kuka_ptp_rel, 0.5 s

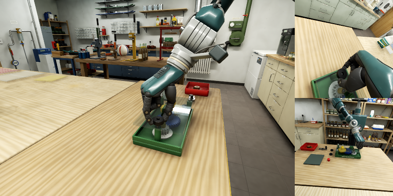R joints 137 23 -145 119 78 -17 59, 491 -2 90, -1 0 -100, 75 66 -1, 12, tips 13 28 124, 15 65 125, 7 45 63, -10 42 56, -22 42 51. Torso joints 655. Base. Camera 383 331 290, 35 -86 -37, -93 -38 -1

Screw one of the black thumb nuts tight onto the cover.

PTP_REL {A1 -7.39, A2 -1.64, A3 14.10, A4 2.38, A5 -7.82, A6 -35.26, A7 40.87}
GRIP(0.0)
SET_thumb({thumb_x 1.5, thumb_y 0.5, thumb_z -1.0})
SET_ring({ring_x -0.9, ring_y 0.8, ring_z -0.9})
